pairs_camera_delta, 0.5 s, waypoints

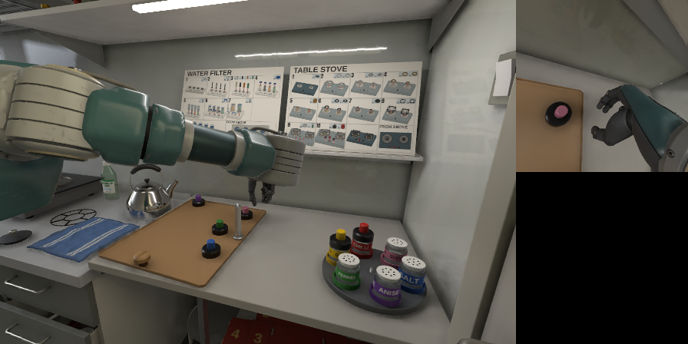R 8 107 933, 0 97 26, 74 -17 65, 35, tips 15 21 124, 24 72 125, 6 72 125, -10 40 66, -22 39 60. Base. Camera 1303, 0 -96 -27

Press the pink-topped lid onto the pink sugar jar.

position x=-57 y=+11 z=+48 rotation rx=+0.2 ry=-4.7 rz=-1.3 thumb thumb_x=-1 thumb_y=+0 thumb_z=+0 index index_x=+0 index_y=-1 index_z=+0 middle middle_x=+0 middle_y=+0 middle_z=+0 ring ring_x=+0 ring_y=+0 ring_z=+0 little little_x=+0 little_y=+0 little_z=+0 | base forward=+0 left=+0 turn_left=+0.0
